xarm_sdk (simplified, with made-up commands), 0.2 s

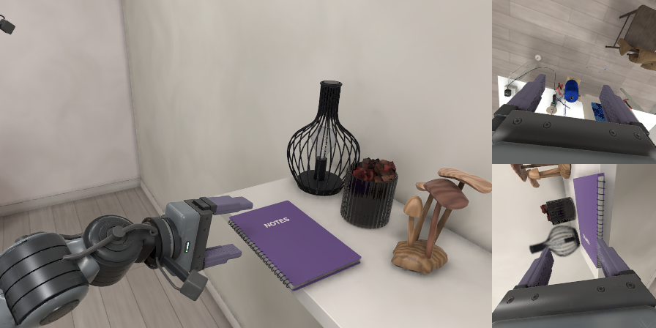R 380 -647 1216, 93 -27 -24, -23 7 -97, 75. L 318 36 1345, 1 -2 -100, -32 -95 2, 94. Base. Camera -28 -944 1561, 75 52 -42, 58 -82 2
right.set_servo_cartesian([380.4, -647.0, 1216.2, -103.8, 0.2, -106.0])
right.set_gripper_position(681)
left.set_servo_cartesian([317.7, 35.6, 1344.6, 179.0, -0.9, -18.4])
left.set_gripper_position(850)
base.move(0.0, 0.0, 0.0)

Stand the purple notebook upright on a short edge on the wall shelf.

right.set_servo_cartesian([359.3, -636.8, 1202.4, -100.0, 0.4, -105.0])
right.set_gripper_position(849)
left.set_servo_cartesian([317.9, 35.5, 1344.9, 179.0, -1.0, -18.4])
base.move(-0.1, 0.0, 0.0)
